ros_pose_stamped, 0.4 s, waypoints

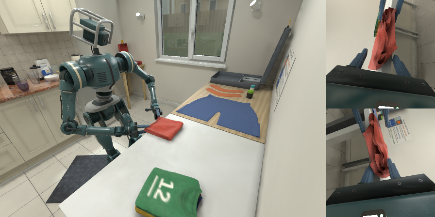R 427 15 809, 69 72 -4, 6 0 100, 36. L 424 152 811, 72 -69 -4, -5 0 -100, 72. Base. Camera 1034 -605 1460, -52 70 -49, 81 58 -3
right_pose: {position: {x: 0.4268, y: 0.0152, z: 0.8094}, orientation: {x: 0.284, y: 0.663, z: 0.648, w: 0.245}}
right_gripper: {position: 0.0362}
left_pose: {position: {x: 0.4239, y: 0.1523, z: 0.8113}, orientation: {x: -0.292, y: 0.659, z: -0.643, w: 0.260}}
left_gripper: {position: 0.0723}
base: {forward: 0.0000, left: 0.0000, turn_left: 0.000}

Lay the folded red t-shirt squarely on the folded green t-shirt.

right_pose: {position: {x: 0.4293, y: 0.0154, z: 0.8088}, orientation: {x: 0.279, y: 0.661, z: 0.651, w: 0.247}}
right_gripper: {position: 0.0181}
left_pose: {position: {x: 0.4238, y: 0.1524, z: 0.8112}, orientation: {x: -0.293, y: 0.659, z: -0.643, w: 0.260}}
base: {forward: 0.0001, left: 0.0000, turn_left: 0.000}
